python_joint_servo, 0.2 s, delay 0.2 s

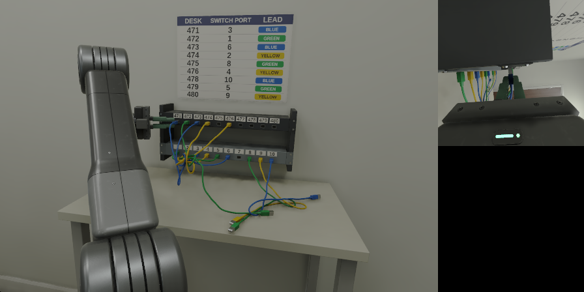R joints -57 57 61 -82 104 29, 574 378 1012, 65 -76 0, 0 0 100, 10. Torso joints 313. Base. Camera -145 -244 1144, 84 50 -22, 51 -86 3
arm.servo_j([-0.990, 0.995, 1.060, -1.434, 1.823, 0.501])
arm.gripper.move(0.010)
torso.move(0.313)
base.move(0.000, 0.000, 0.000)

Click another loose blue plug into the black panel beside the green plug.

arm.servo_j([-0.980, 1.013, 1.022, -1.446, 1.815, 0.479])
arm.gripper.move(0.000)
